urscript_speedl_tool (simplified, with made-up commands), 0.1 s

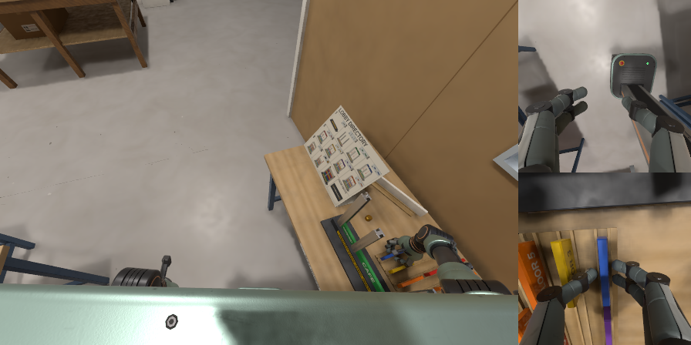R 565 904 190, 0 100 1, -30 -1 95, 21, tips 0 -20 145, 12 19 147, -12 19 147. L -251 701 36, -3 100 0, 100 3 -6, 49, tips 0 34 146, 12 -32 146, -12 -32 146. Base. Camera 943, 0 83 55, 100 0 0

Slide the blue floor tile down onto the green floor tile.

right: speedl(in_tool([0.007, 0.004, 0.011, 0.00, 0.00, 0.00]), a=5)
right: rq_move(226)
right: set_thumb([0.000, 0.021, 0.000])
right: set_index([0.000, -0.026, 0.000])
right: set_middle([0.000, -0.026, 0.000])
left: speedl(in_tool([0.000, 0.000, 0.000, 0.00, 0.00, 0.00]), a=5)
left: rq_move(155)
left: set_thumb([0.000, 0.000, 0.000])
left: set_index([0.000, 0.000, 0.000])
left: set_middle([0.000, 0.000, 0.000])
set_base([0.000, 0.000, 0.00])
